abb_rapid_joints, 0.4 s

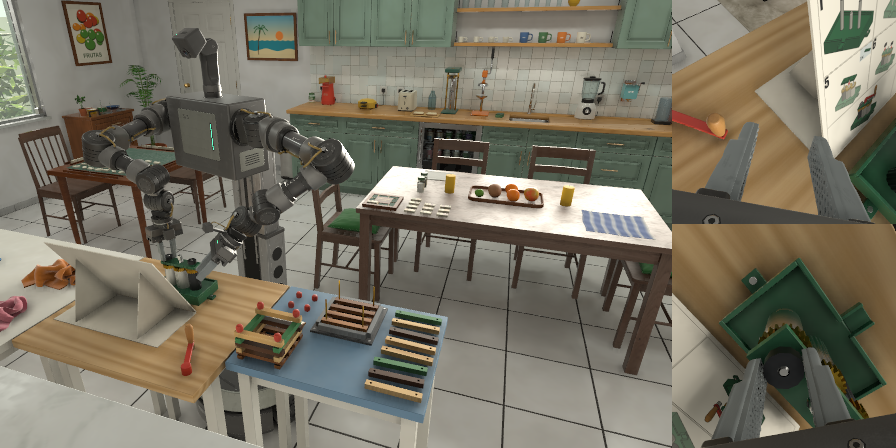R joints 84 -13 -111 96 -71 -8 116, 369 64 142, 0 0 -100, -99 13 0, 29. L joints 79 81 -118 127 -9 -19 -105, 441 353 206, 58 -41 -70, -58 -81 0, 41. Torso joints 912. Base. Camera 1134 1396 880, -73 -56 -40, -61 79 -1
T_ROB_R: MoveAbsJ [83.7,-13.0,-111.1,95.6,-71.1,-8.1,116.0], vmax, fine, tool0;
T_ROB_R: g_MoveTo 29.4;
T_ROB_L: MoveAbsJ [78.8,81.4,-118.4,126.8,-9.0,-18.9,-105.3], vmax, fine, tool0;
T_ROB_L: g_MoveTo 40.6;
Set_torso [911.7];
Set_base [0.0,0.0,0.0];

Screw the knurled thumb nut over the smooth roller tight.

T_ROB_R: MoveAbsJ [83.4,-12.9,-111.2,95.5,-70.9,-8.4,120.2], vmax, fine, tool0;
T_ROB_R: g_MoveTo 0.0;
T_ROB_L: MoveAbsJ [78.2,81.1,-118.6,126.4,-8.2,-18.9,-105.8], vmax, fine, tool0;
Set_torso [915.2];
